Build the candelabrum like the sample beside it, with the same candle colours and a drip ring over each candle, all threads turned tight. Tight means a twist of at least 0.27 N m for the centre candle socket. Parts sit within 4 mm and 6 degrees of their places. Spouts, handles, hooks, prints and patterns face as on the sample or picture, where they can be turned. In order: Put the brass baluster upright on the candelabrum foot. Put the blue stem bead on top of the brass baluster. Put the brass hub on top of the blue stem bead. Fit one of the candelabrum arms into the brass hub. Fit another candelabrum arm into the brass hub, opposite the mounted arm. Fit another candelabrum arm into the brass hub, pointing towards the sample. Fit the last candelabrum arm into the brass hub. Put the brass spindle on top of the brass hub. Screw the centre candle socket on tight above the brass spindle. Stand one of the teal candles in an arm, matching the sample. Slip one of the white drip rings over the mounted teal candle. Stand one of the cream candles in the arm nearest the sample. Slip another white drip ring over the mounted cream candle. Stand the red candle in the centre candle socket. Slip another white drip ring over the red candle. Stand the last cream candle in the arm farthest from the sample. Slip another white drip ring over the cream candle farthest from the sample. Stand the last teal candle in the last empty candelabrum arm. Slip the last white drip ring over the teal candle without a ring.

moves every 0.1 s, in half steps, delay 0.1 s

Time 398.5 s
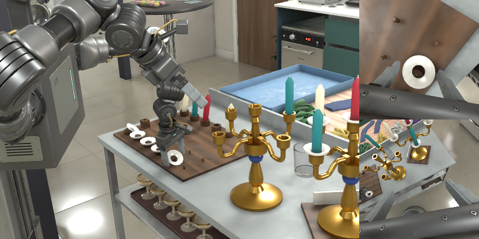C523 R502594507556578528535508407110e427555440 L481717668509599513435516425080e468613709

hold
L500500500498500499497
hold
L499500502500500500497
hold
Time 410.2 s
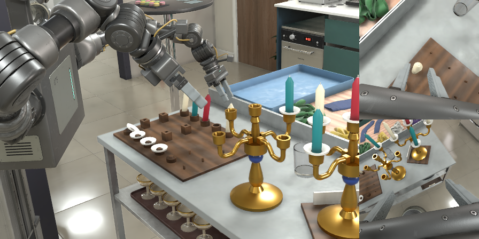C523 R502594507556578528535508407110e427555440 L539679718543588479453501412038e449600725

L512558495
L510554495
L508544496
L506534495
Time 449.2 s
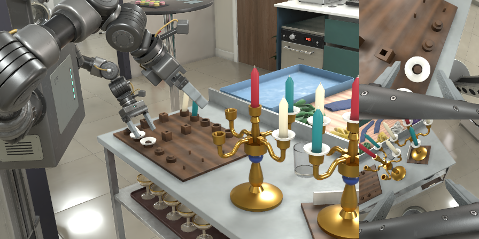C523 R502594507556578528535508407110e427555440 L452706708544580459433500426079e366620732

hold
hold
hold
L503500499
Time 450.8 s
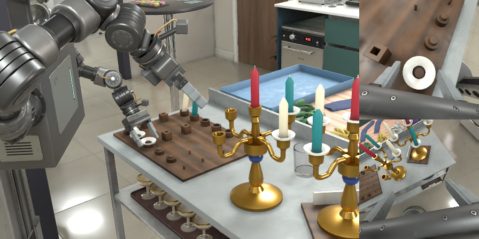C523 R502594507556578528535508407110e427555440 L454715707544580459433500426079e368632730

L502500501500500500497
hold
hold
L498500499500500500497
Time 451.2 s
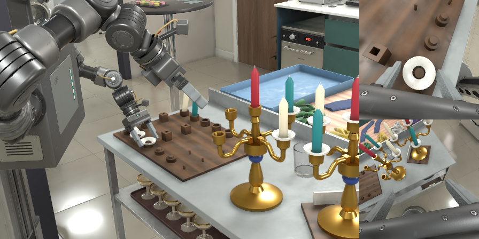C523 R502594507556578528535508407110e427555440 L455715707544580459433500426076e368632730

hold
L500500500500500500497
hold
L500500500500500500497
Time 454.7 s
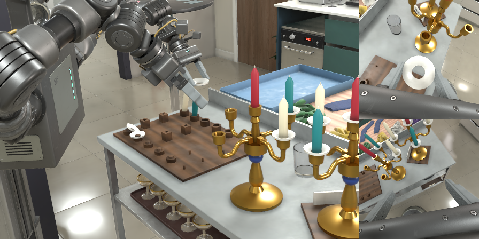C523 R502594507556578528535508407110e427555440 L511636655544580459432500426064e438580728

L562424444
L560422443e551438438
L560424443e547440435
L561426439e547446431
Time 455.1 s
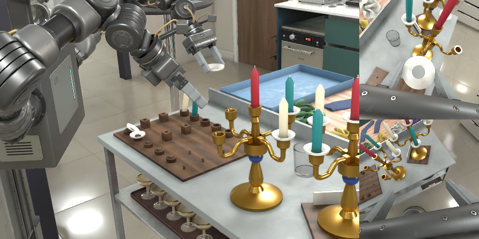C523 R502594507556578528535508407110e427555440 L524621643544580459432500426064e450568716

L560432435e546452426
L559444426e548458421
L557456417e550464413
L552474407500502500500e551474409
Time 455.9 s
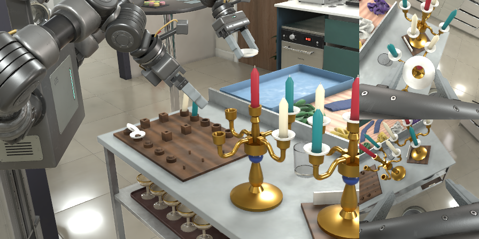C523 R502594507556578528535508407110e427555440 L547603609543580459431499427064e471553681

L510524476
L502518494
L499506502
hold
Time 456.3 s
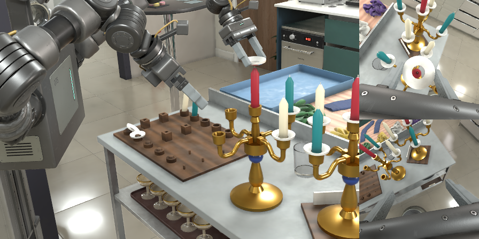C523 R502594507556578528535508407110e427555440 L550607601543580459432500427064e475555674

hold
hold
hold
hold
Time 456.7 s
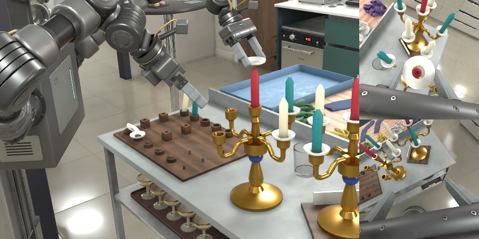C523 R502594507556578528535508407110e427555440 L550607601544580459432500427064e475555674

hold
hold
L500502500
L501506498
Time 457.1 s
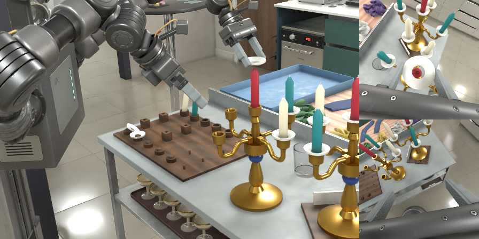C523 R502594507556578528535508407110e427555440 L550607602544580459432500427064e475555674

L501526498
L500548500
L499568502
L499578502498500499500
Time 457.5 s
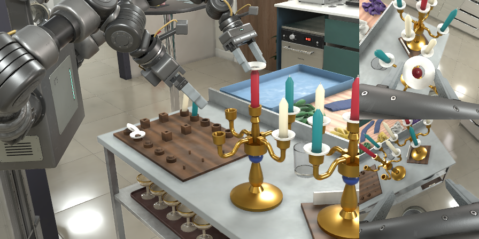C523 R502594506556578528535508407110e427555440 L550612601544580459432500427064e476558675

L499584502
L499586502
L498576499
L499564497e511530504
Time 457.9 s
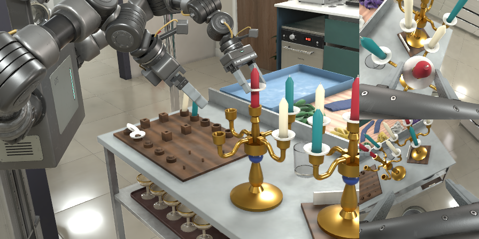C523 R502594507556578528535508407110e427555440 L550629602544580458432499427064e480567678

L498546499
L497532501
L499516502
hold
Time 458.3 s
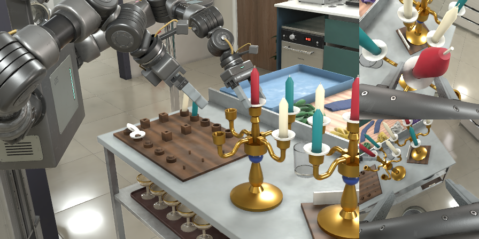C523 R502594507556578528535508407110e427555440 L550640601544580458432499427064e482573679

hold
hold
L499502502502500501516
hold
hold
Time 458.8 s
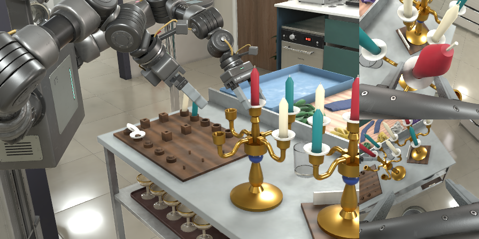C523 R502594507556578528535508407110e427555440 L550640601544580458432500427064e482573679

hold
L500500500
hold
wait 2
L488478511
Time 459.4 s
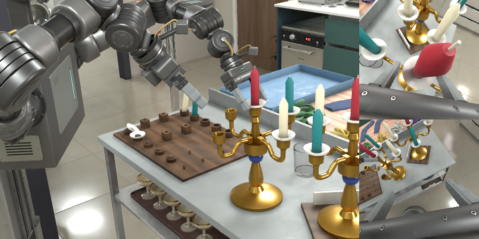C523 R502594507556578528535508407110e427555440 L550641601544580459432500427080e482573679

L475456526
L465444546499498502500
L459450563499496502500
L462468587499492502500
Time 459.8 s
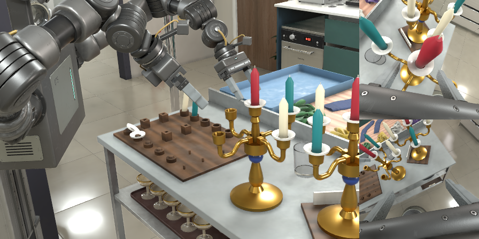C523 R502594507556578528535508407110e427555440 L544632608544580459432499426080e478569684

L467490607501488504460
L468504616502486507460e445502577
L468506616502486507461e441504574
L469508612502488507500e441512569
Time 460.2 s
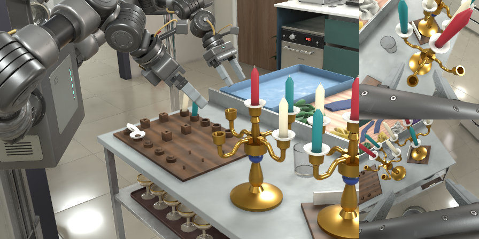C523 R502594507556578528535508407110e427555440 L536630633545582464440498420048e464568704

L468514609501486504500e439518567
L467520611501486504500
L467524611503486505500
L469528612503486505500
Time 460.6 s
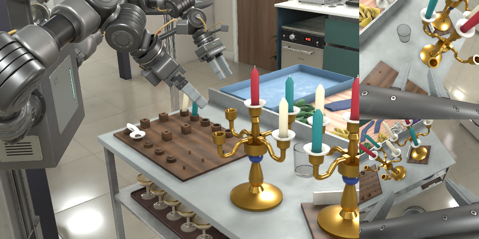C523 R502594507556578528535508407110e427555440 L530634656545584469448496414038e451573718

L470532610501486504500
L470534610501486504500
L470532610503486505500
L468530609503486503500e441534536
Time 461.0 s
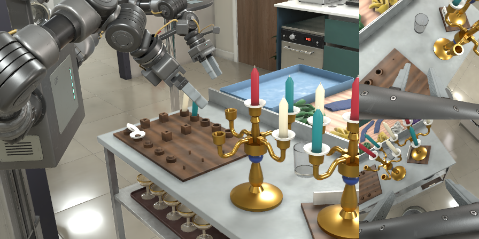C523 R502594507556578528535508407110e427555440 L524640677546585473456495410038e441580726

L468530607501486503500e440530531
L468532607501486503500
L470532610501486504500
L470532610501486504500
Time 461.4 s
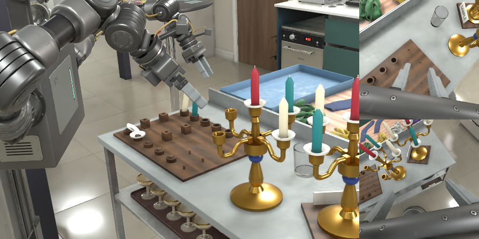C523 R502594507556578528535508407110e427555440 L517647702546586479467495406038e426589734

L470532610501486503500
L467532611503484503500
L468532609503484503500
L468532607501486503500
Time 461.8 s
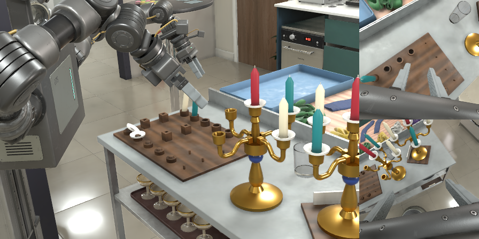C523 R502594507556578528535508407110e427555440 L511653723546587484475495403038e419595737

L470532610501486503500
L470532610502484501500
L470532610504484501500
L470532610502486501500
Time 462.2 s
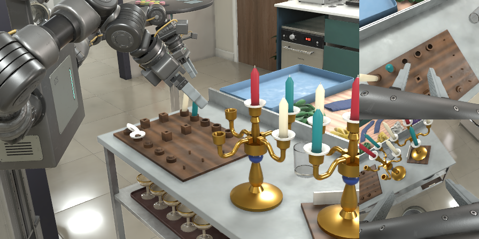C523 R502594507556578528535508407110e427555440 L505660746546588489486495401038e414600738

L470530608502486501500
L470530608502484501500
L470530608503484503500
L471532606503486503500
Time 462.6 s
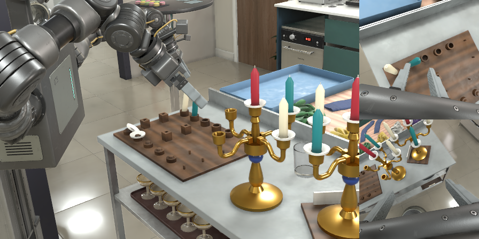C523 R502594507556578528535508407110e427555440 L498667769547588494496496400038e414601738

L476534597502488501500
L487540569503490499500
L497540535
L503526511
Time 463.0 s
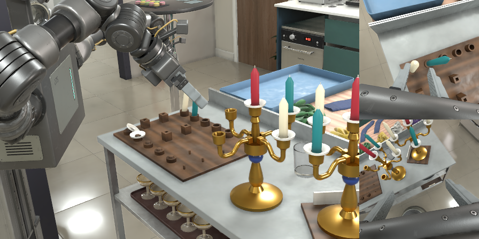C523 R502594507556578528535508407110e427555440 L494675786546589499504497400038e424601736

hold
hold
hold
hold
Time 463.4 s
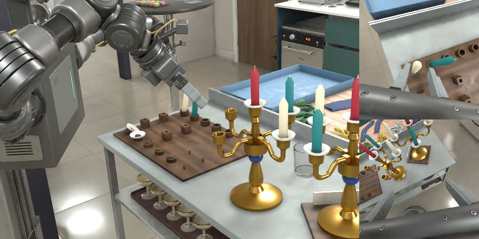C523 R502594507556578528535508407110e427555440 L494677787546589499504497400038e425602736

hold
hold
L502500501
L502500501
hold
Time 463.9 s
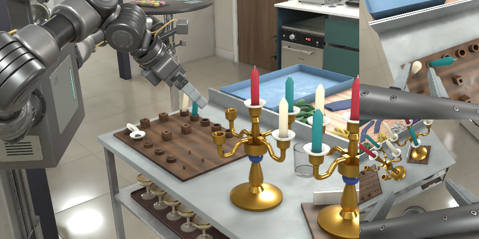C523 R502594507556578528535508407110e427555440 L494677787547589500504497400038e425602736

hold
L506520502499500502500
L510542503
L512558502
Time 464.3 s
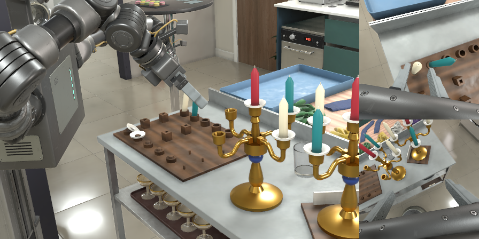C523 R502594507556578528535508407110e427555440 L495679787546589499504497400038e429604734

L513560500
L511554499
L508546500
L506534500
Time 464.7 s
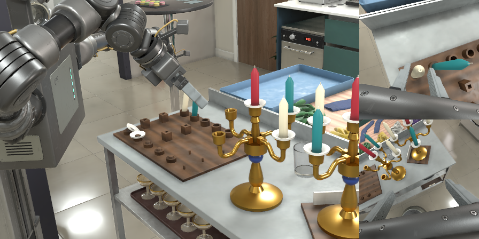C523 R502594507556578528535508407110e427555440 L497690787545589499504497400038e432609733

L504526499
L502516501
hold
hold
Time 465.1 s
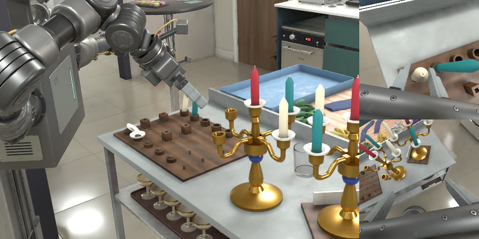C523 R502594507556578528535508407110e427555440 L498696787546589499504497400038e434614732

L500498500499500502462
hold
hold
hold
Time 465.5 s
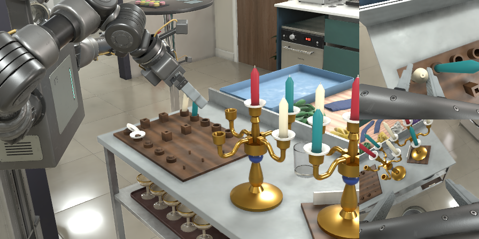C523 R502594507556578528535508407110e427555440 L498696787545589499504497400024e435614731

hold
hold
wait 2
L496500499
hold
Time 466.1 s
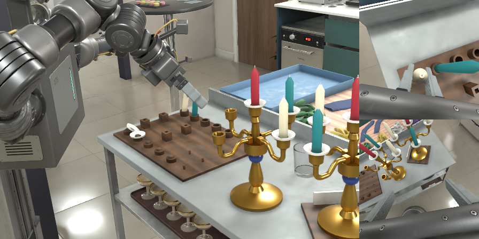C523 R502594507556578528535508407110e427555440 L498696787545589499504497400024e435614731

hold
hold
L499476497
L499452497
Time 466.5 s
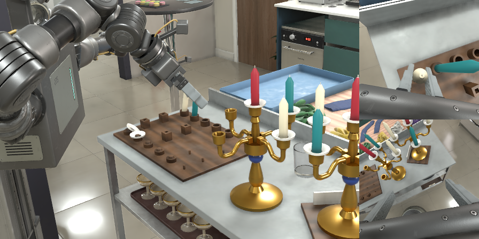C523 R502594507556578528535508407110e427555440 L498696787546589499504497400024e434614732

L499436491500500500500
L500432479
L504428453501500498500
L508428429501500498500
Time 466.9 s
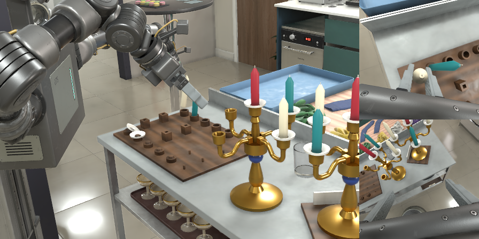C523 R502594507556578528535508407110e427555440 L499681783546589500505497400024e426603735

L510428415501500498500
L511426411499502496500
L512428409
L512428409499500497500
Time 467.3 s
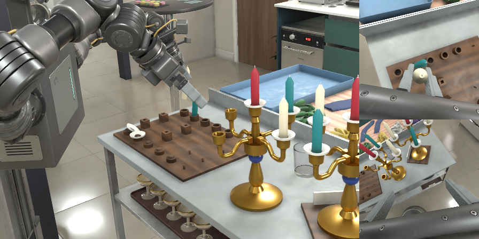C523 R502594507556578528535508407110e427555440 L500668767548588500504498400024e414602738

L513428410501500498500
L513426410499500496500
L512426407
L512428409499500497500
